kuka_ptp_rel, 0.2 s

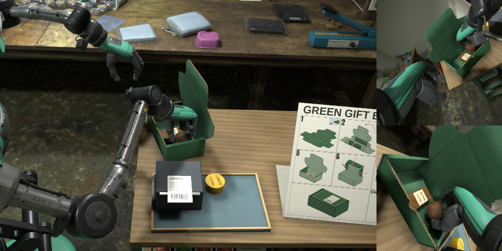R joints 60 13 -51 93 18 -83 21, 599 1 871, 16 -20 -97, 90 44 6, 31, tips 14 15 124, 15 77 125, 6 45 63, -10 43 56, -22 42 51. L joints 67 78 -49 134 62 -66 42, 476 215 971, 13 -3 -99, -96 25 -13, 40, tips 15 -19 124, 21 -74 125, 4 -74 125, -12 -74 121, -28 -76 109. Torso joints 203. Base. Camera 288 -811 1639, 28 72 -64, 94 -32 6

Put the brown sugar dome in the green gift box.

R: PTP_REL {A1 -1.15, A2 -0.08, A3 -0.70, A4 -1.39, A5 -0.80, A6 1.85, A7 0.17}
R: GRIP(16.2)
L: GRIP(40.6)
